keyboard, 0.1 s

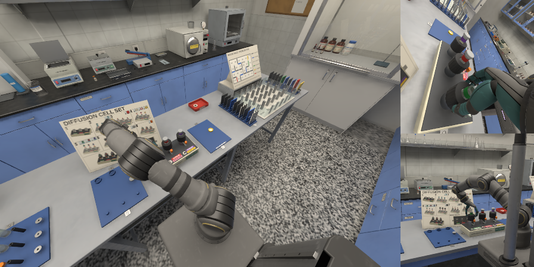R -261 571 410, 0 100 0, 100 0 8, 53, tips 13 7 105, 18 72 105, 3 72 106. Base. Camera 697, 0 73 68, 100 0 0

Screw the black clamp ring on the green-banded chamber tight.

> q12 z8
